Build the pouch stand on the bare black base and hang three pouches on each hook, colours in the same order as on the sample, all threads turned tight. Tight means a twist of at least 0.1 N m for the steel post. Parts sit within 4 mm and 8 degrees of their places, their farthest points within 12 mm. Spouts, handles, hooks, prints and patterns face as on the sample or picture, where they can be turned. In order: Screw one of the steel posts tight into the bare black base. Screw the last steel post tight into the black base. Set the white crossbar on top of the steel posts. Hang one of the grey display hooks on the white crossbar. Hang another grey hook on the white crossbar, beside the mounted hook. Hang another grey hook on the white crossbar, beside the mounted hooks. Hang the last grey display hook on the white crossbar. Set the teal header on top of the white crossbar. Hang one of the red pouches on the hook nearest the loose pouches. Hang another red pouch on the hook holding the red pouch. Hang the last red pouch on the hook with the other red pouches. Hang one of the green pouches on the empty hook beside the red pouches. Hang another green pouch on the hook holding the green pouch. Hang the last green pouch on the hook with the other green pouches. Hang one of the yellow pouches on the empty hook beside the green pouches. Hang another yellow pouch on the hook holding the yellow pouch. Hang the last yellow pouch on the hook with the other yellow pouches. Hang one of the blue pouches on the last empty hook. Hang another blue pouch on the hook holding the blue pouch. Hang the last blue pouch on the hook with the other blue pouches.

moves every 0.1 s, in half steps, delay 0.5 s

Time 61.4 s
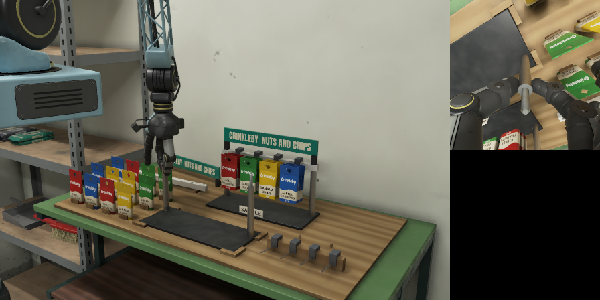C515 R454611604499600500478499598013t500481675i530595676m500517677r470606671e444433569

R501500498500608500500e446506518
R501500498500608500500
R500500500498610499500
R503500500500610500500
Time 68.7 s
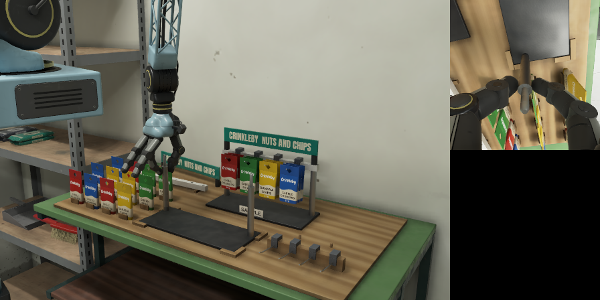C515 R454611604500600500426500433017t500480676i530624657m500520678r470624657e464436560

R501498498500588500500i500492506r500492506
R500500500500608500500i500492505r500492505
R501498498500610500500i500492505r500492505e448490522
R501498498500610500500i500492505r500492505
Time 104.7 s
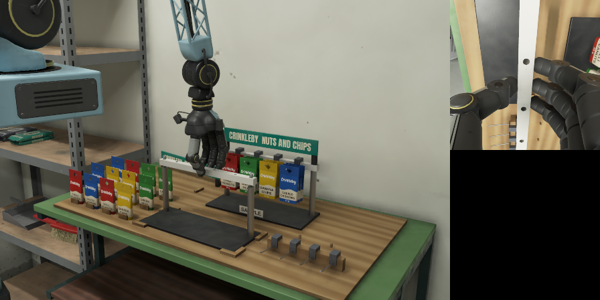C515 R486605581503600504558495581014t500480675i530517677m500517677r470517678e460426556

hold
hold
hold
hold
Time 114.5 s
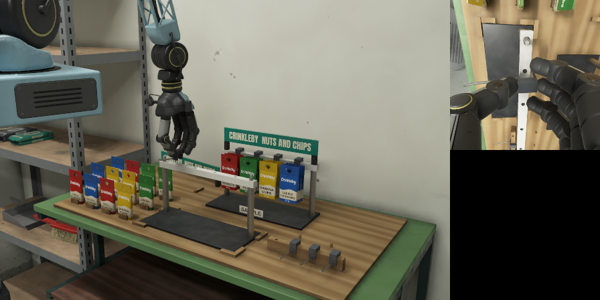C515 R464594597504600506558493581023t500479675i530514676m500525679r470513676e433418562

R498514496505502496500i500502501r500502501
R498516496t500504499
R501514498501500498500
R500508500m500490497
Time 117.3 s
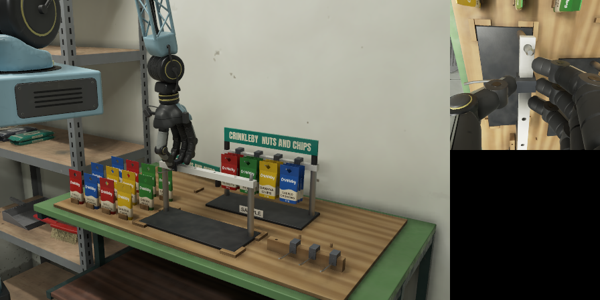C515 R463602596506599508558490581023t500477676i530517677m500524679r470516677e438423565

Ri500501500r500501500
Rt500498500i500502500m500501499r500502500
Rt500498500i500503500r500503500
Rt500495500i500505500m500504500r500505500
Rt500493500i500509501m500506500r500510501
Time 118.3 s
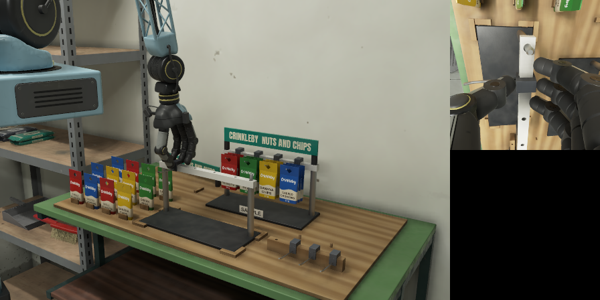C515 R463602596506599508558490581031t500473676i530521677m500528679r470520677e438423564

hold
hold
hold
hold
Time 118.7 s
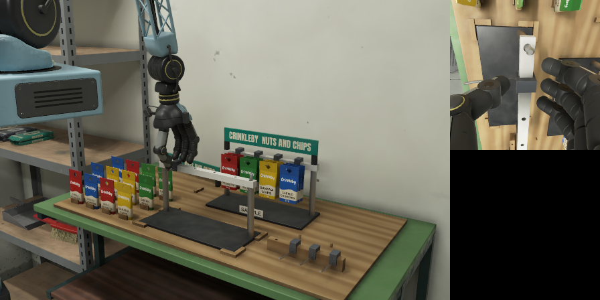C515 R463602596506599508558490581041t500467676i530531678m500531678r470530678e438423564

Rr500501500
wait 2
R502474497
R511454491t500500499
R539462473
R567484454
R585496445499500502500
R589496441
R585496440
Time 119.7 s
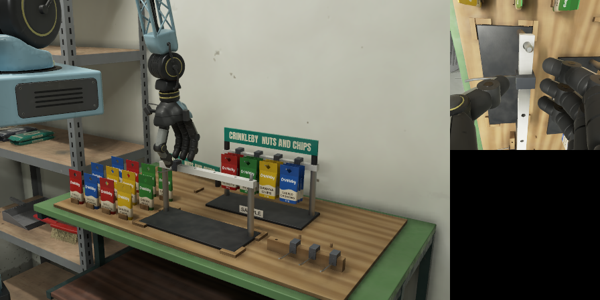C515 R464597596506599508558490581041t500467676i530531678m500531678r470531678e436419562

R586496441
R588496442
R588496442499500502500
R587496439
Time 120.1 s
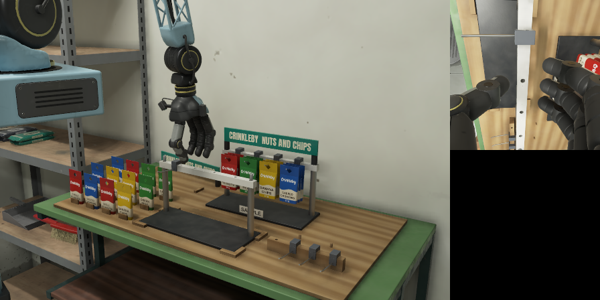C515 R483594583506600508558490581041t500467676i530531678m500531678r470531678e451416553

R586496438
R585502440
R585510440
R580524439497498500500
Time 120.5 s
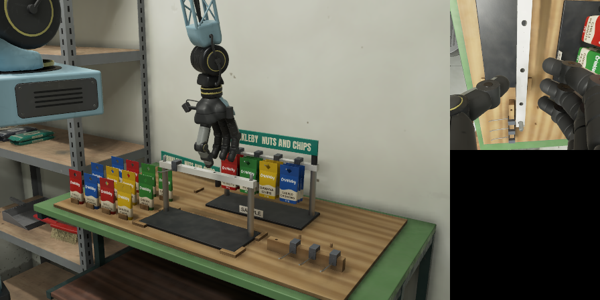C515 R499594572505600507558491581041t500467676i530531678m500531678r470531678e466416543

R575536440e560536467
R565550440e563542466
R559560441e567552464
R556566442e567560464
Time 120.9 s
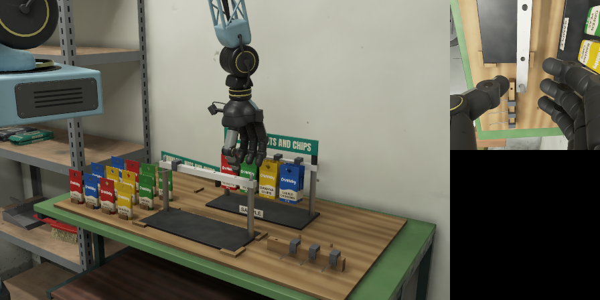C515 R520595557505600507558492581041t500467676i530531678m500531678r470531678e480418531

R552570444e566564463
R548572446500500500500e561566463
R546574449
R534570463
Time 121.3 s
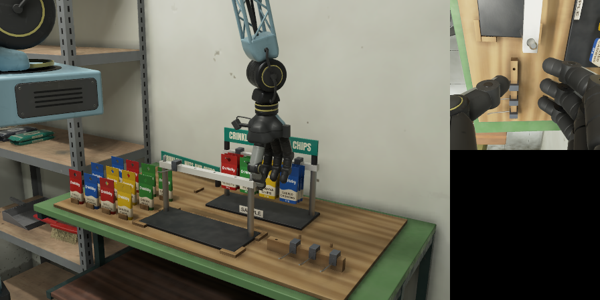C515 R532605546504600506557493582041t500467676i530531678m500531678r470531678e494427524

R519558477
R507534490
hold
hold
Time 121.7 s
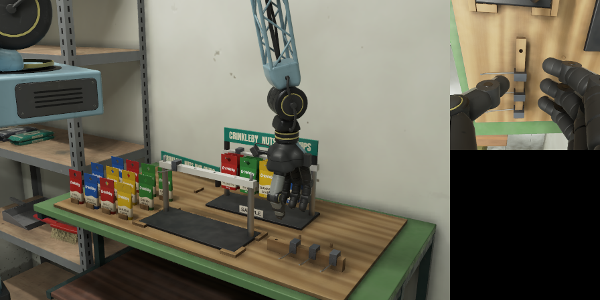C515 R543620534504600506557493582041t500467676i530531678m500531678r470531678e507442516

hold
R502514501
R500526503
R499530502
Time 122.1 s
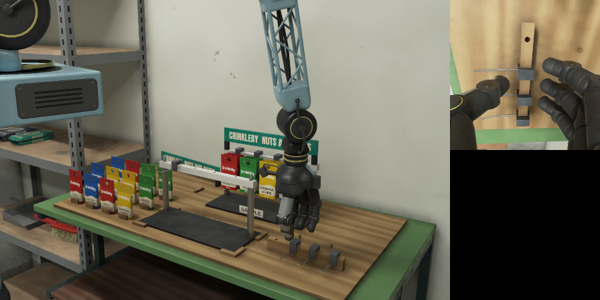C515 R546629531504600506557493582041t500467676i530531678m500531678r470531678e512450514

R502526501
R500524500
R498522499
R500514500
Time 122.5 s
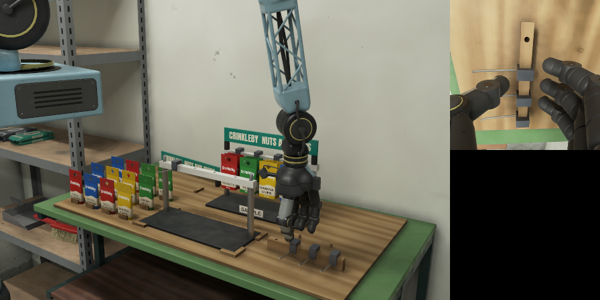C515 R546632531504600506557493582041t500467676i530531678m500531678r470531678e513452514

hold
hold
Rt500501500i500498500m500498500r500499500
Rt500504500i500495500m500494500r500495500
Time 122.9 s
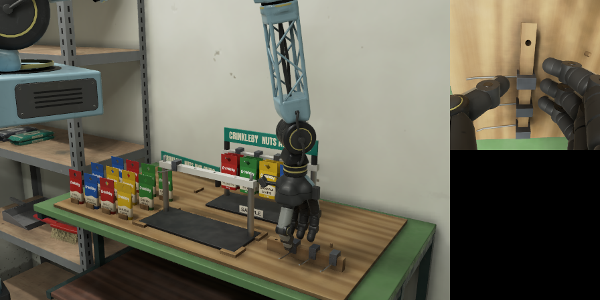C515 R546637531504600506557493582041t500467676i530531678m500531678r470531678e514457515

Rt500508500i500491500m500491500r500492500
Rt500511500i500489500m500494500r500490500
Ri500495500m500495500r500496500
Rt500504500i500496500m500500499r500496500
Ri500499500m500498499r500499500
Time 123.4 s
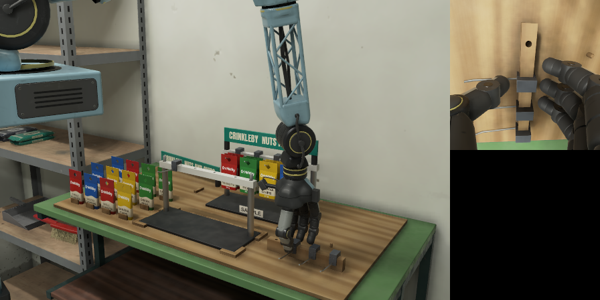C515 R546637532504600506557493582038t500468676i530529678m500529678r470530678e515458515

Rt500504498i500497499m500495498r500498499
Rt500508497i500495498m500493498r500496499
Rt500510496i500495498m500492498
Rt500509497i500496499m500491498r500496499
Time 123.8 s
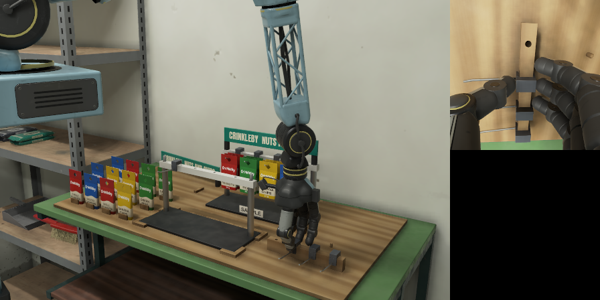C515 R546637532504600506557493582025t500476676i530521678m500525679r470522678e515458515

hold
Ri500498500m500489498
Rm500488497r500499500
Rr500499500
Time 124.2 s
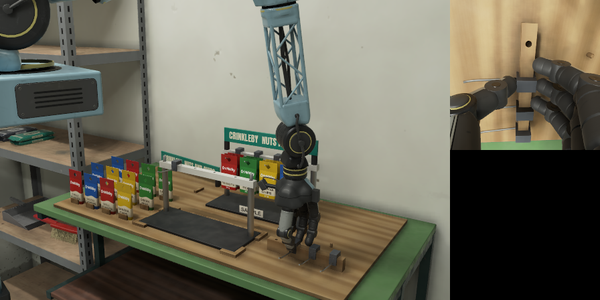C515 R546637532504600506557493582023t500479675i530516676m500525678r470518677e515458515

R500496500
R500474500
R496448499
R478434504
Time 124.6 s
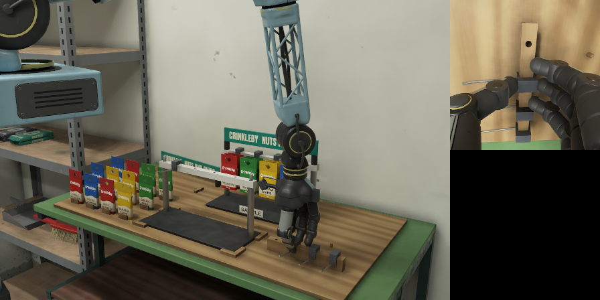C515 R546637532504600506557493582023t500479674i530514677m500526679r470516676e515458515

R458430507
R443426511
R435424512
R430422512
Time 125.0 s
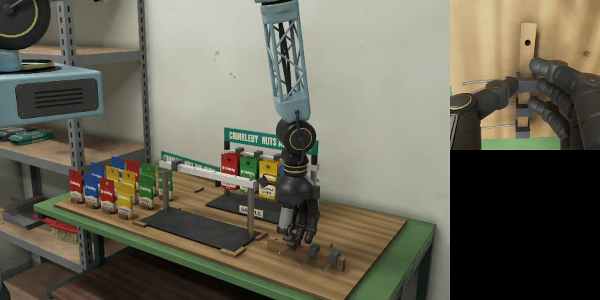C515 R546632532504600506557493582023t500479674i530514676m500525679r470516676e513452514

R430422512
R429428521
R428436532499500502500
R426448548
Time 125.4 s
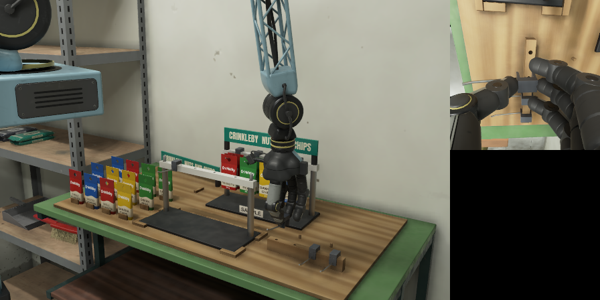C515 R535616534505600506557492582023t500479674i530514676m500525679r470516676e504436515

R426460563
R431474573
R434486578
R436492582
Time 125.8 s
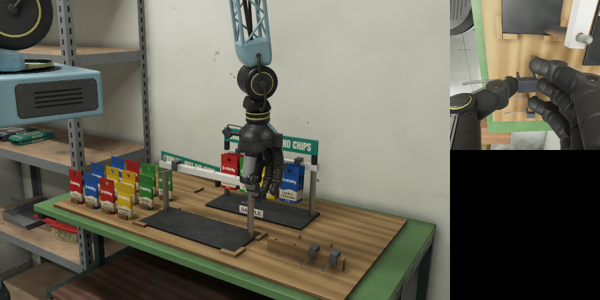C515 R519600538505600506557492582023t500479674i530514676m500525679r470516676e491420519

R435494584
R435492584
R435492584i500499500m500487496r500499500e422500565
R436494582
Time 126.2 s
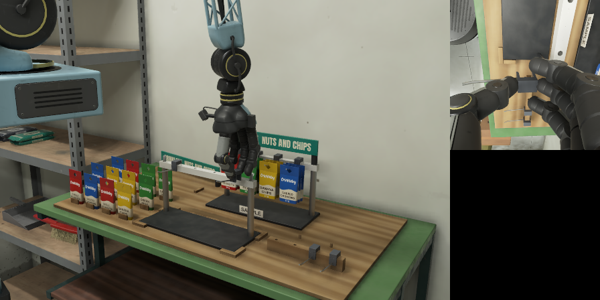C515 R504594553504600506557493582023t500479674i530514676m500525679r470516676e476414531

R439496579
R450506563
R464516543
R484514523
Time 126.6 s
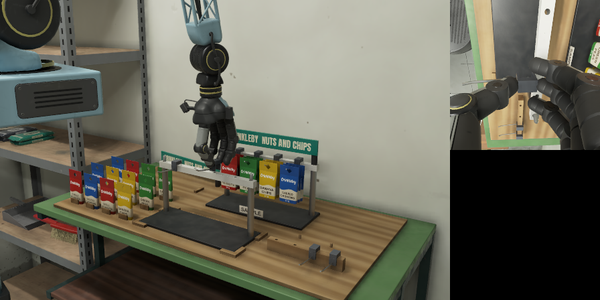C515 R490592571504600506557493582023t500479674i530513676m500525679r470516676e460414545

hold
hold
hold
R498506496504500498500
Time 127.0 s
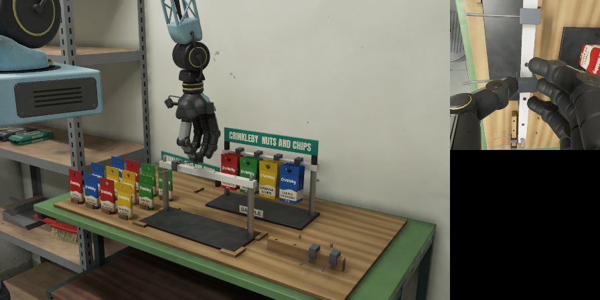C515 R479594585504600505557493582023t500479674i530513676m500525679r470515676e448416555

R496514495505500496500
R498516496504500498500
R500512500503500500500
R500506500
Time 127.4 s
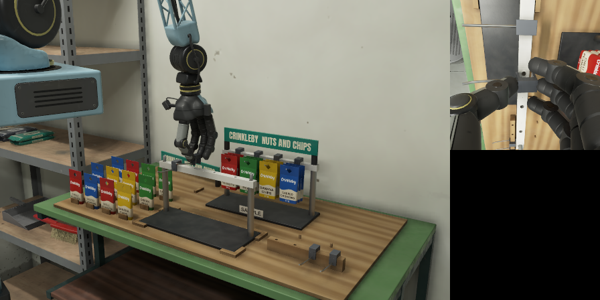C515 R478594586504600506557493582023t500479674i530513676m500525679r470515676e447417556

hold
hold
hold
hold
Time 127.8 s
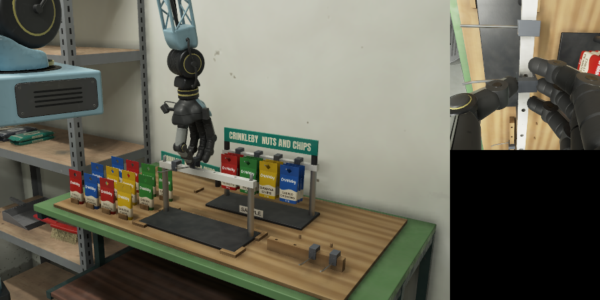C515 R478597585506599508557490582023t500479674i530513676m500525679r470515676e451418555

R500504500
R500508500
R500512500
R500512500t500506499m500486496
R500510497
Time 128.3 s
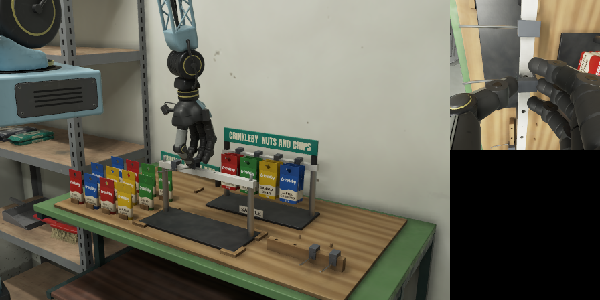C515 R478598585506599509557490581023t500479674i530513676m500525679r470515676e452418555

R500510497
R500510500t500508498i500499500r500499500
R500510500
R500500500t500507498
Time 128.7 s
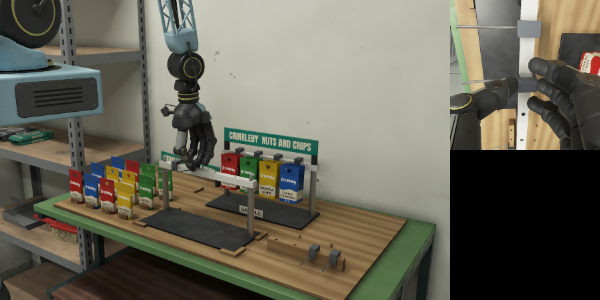C515 R478600586506599509557490581023t500479675i530513676m500525679r470515676e453420556

Ri500501501m500489496r500501500
Rt500506498
hold
hold
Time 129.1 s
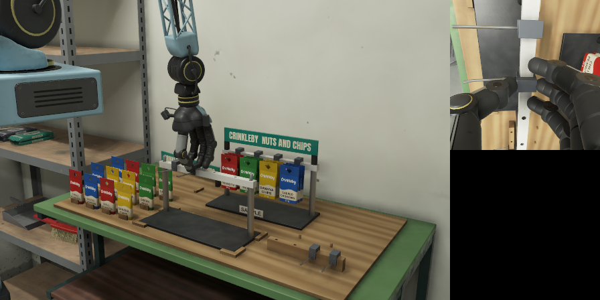C515 R478602586506599509557489581023t500479676i530512676m500524679r470514676e455422556

hold
Rm500489497
Rt500503499m500495499
R498500499t500499500m500500501
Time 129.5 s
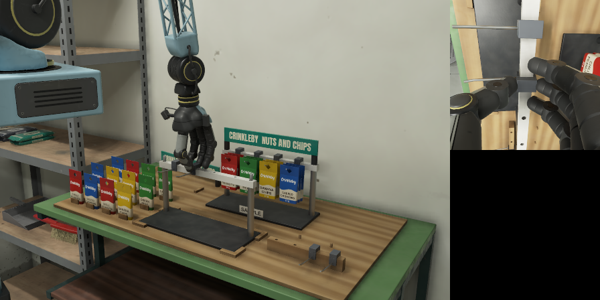C515 R478601586506599509557490581023t500478676i530512676m500524679r470515676e454421556

Ri500501500m500501500r500501500
Rt500499500i500501500
Rt500499500i500502500m500500499r500502500
Rt500498500i500503500m500501499r500503500
Rt500495499i500508500m500505499r500507500
Rt500492500i500516501m500508499r500511501
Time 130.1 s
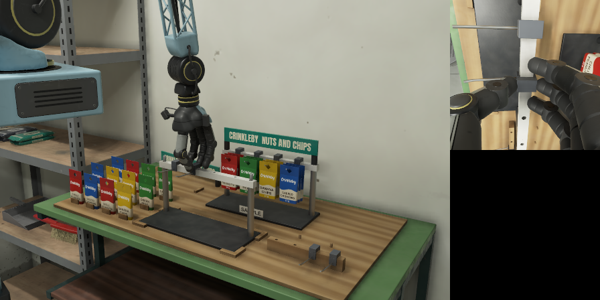C515 R478601585506599509557490581025t500477676i530512676m500526679r470515676e454421556

Rt500491500i500515502m500507500r500511502
Rm500503500r500508501
Ri500505501m500499500r500505501
hold
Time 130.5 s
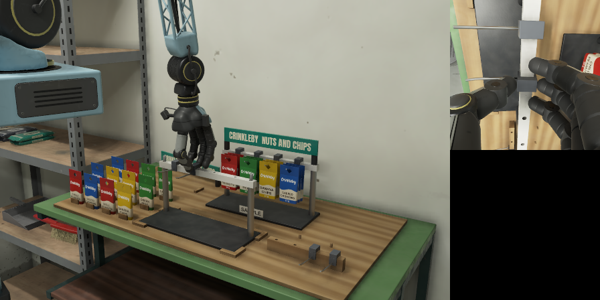C515 R478601585506599509557490581028t500476676i530514676m500527679r470518676e454421556

Rm500498500
hold
hold
R505474496
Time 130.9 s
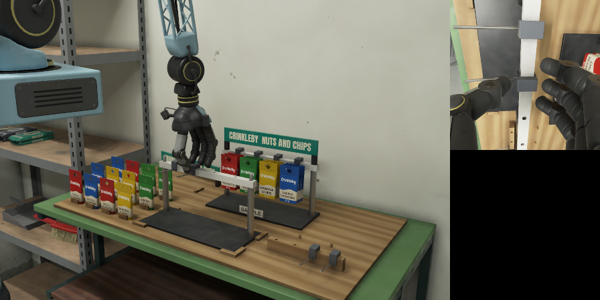C515 R478601585506599509557490581043t500467676i530530678m500534678r470529678e454421556

R516454492t500501500m500499500
R541462473
R570486454
R588498445
R592500443499500502500
R591498442497500500500
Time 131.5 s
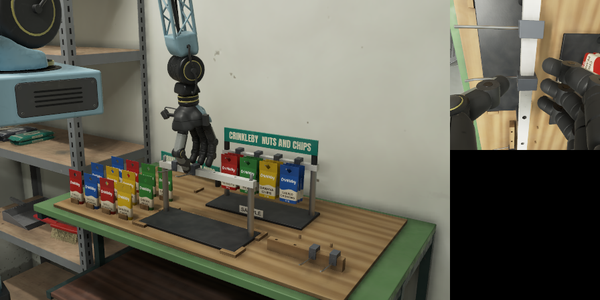C515 R479598585506599509557489581042t500466676i530531678m500532678r470531678e453417554

R589498443
R588504442
R589510441
R586518438
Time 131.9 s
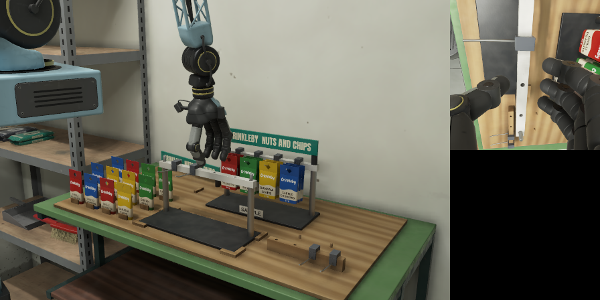C515 R496595574505600508557490582041t500467676i530531678m500531678r470531678e465416544

R581526438500500500500
R575538436
R572546436498500499500
R568550436
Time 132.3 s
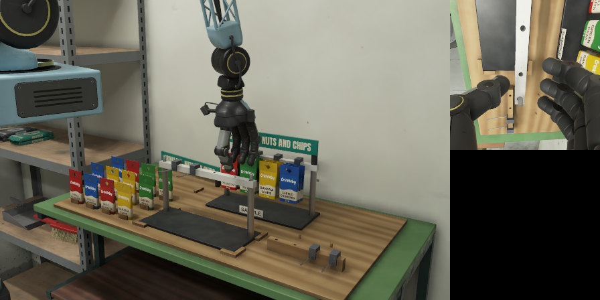C515 R513595563505600507557491582041t500467676i530531678m500531678r470531678e478418534

R567552437500500500500e559550461
R568552436500500500500e556550459
R568552436e556554456
R565552436498500499500e552556454
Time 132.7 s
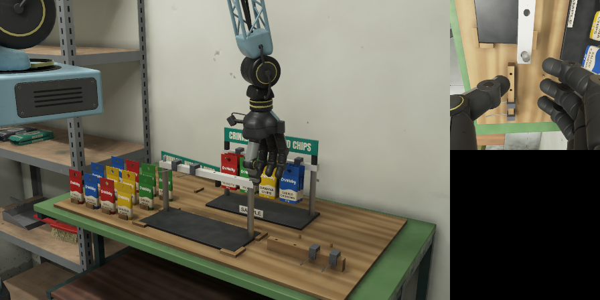C515 R530602549505600507557491582041t500467676i530531678m500531678r470531678e493426524

R560554440e549558456
R546556456500500500500
R529554474
R513534489
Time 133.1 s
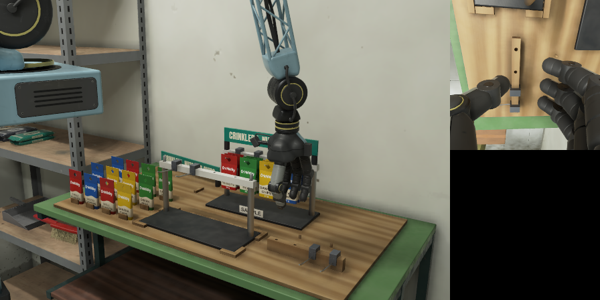C515 R545613535504600506557492582041t500467676i530531678m500531678r470531678e506438515

hold
hold
R498498499
R500502500
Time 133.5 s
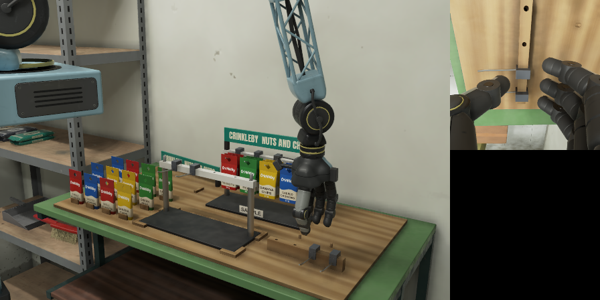C515 R557625524504600506557493582041t500467676i530531678m500531678r470531678e515450508

R500514500
R499526502
R500530500
R498528499
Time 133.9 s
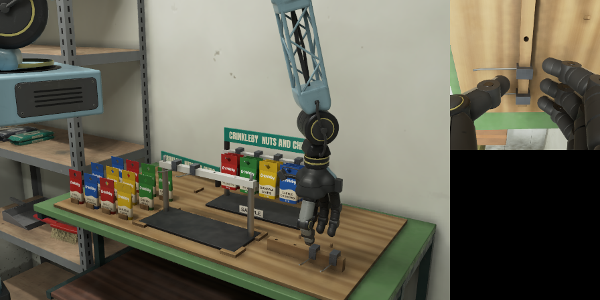C515 R558628524504600506557493582041t500467676i530531678m500531678r470531678e515451507

R498526499
R500524500
R500516500
hold
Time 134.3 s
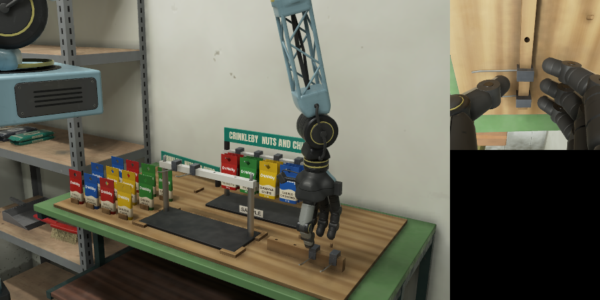C515 R558632524504600506557493582041t500467676i530531678m500531678r470531678e517455508

hold
Rt500502500i500498500m500498500r500498500
Rt500505500i500495500m500495500r500495500
Rt500508500i500491500m500492500r500491500
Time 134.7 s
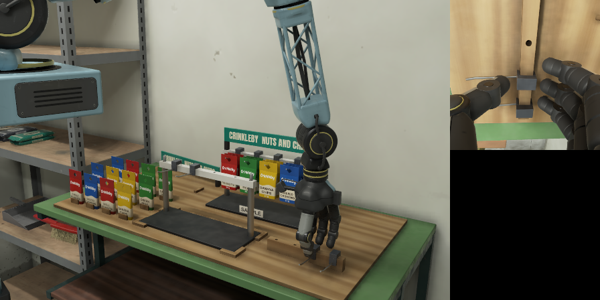C515 R557637524504600506557493582041t500467676i530531678m500531678r470531678e518460508

Rt500510500i500490500m500490500r500494500
Rt500505500i500495500m500495500r500495500
Rt500505500i500496500m500501500r500495500
Rt500502499i500500499m500498499r500498500
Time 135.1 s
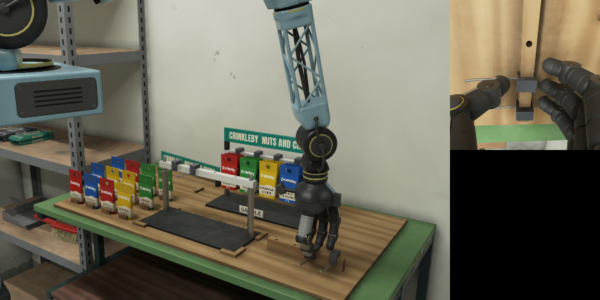C515 R557637524504600506557493582039t500468676i530530678m500530678r470530678e518460508

Rt500506498i500498499m500495498r500498499
Rt500509496i500496498m500491497r500497498
hold
Rt500509497i500496499m500490498r500496499
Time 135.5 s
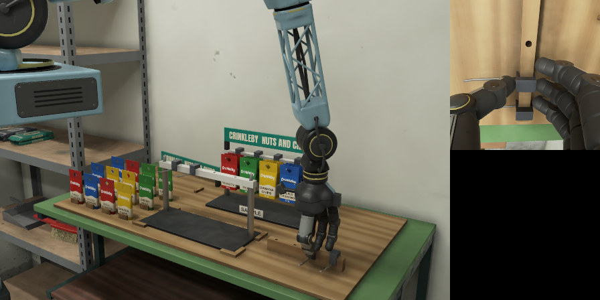C515 R558637524504600506557493582025t500476676i530521678m500524679r470522678e518460508

hold
Rm500489497
Ri500499500m500488497
Ri500499500m500487496
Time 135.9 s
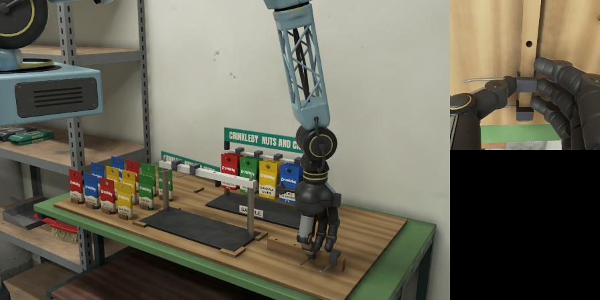C515 R557637524504600506557493582023t500479675i530517676m500525678r470518677e518460508

R500496500
R499472502
R493446503500502500500
R473436510
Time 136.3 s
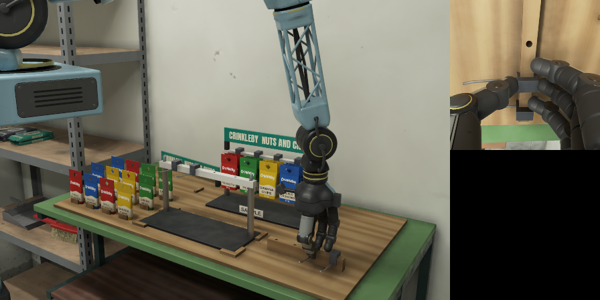C515 R557637524504600506557493582023t500480675i530515676m500526679r470515676e518460508

R448438517
R431436524
R421434528
R419434528
R417434530
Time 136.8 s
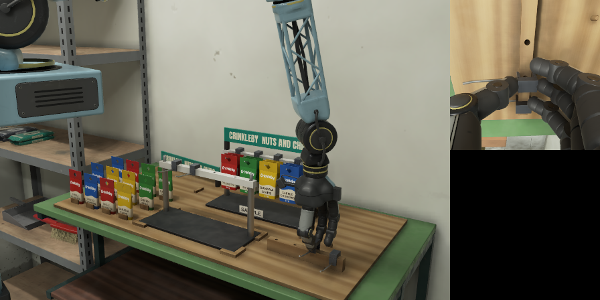C515 R556630524505600506557493582023t500480675i530514676m500526679r470515676e515451508

R419436531
R420438534
R421442542
R423450553
